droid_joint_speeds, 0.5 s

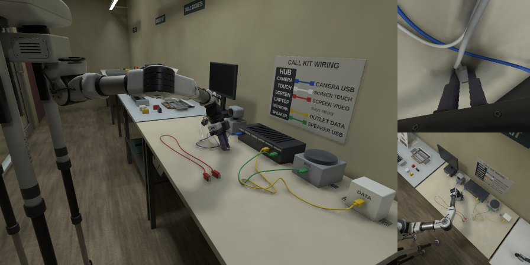R joints 38 99 -109 93 74 -75 105, 844 -10 16, 29 -28 -92, 72 70 1, 16. Torso joints 607. Base. Camera 488 -894 425, 23 91 -34, 97 -24 2

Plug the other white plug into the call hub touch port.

[-0.05, -0.02, 0.01, -0.05, 0.02, -0.10, 0.18, 0.76, 0.000, 0.000, 0.000, 0.000]
